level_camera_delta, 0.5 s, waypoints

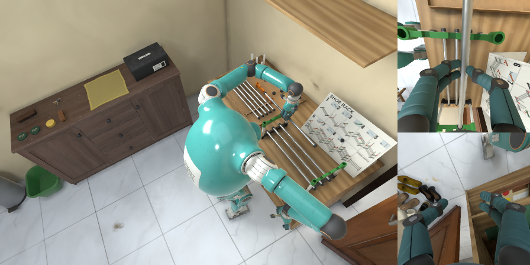R 284 1479 301, -2 100 1, -13 -2 99, 59, tips 0 -39 145, 12 37 146, -12 37 146. L 367 1173 816, 2 100 1, 89 -3 45, 7, tips 0 12 145, 12 -12 147, -12 -12 146. Base. Camera 2115, -12 84 53, 99 14 0

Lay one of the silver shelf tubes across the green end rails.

R500500500500500500501t500500500i500500500m500500500 L574498400498500502493t500477488i500521490m500520491 B500500500
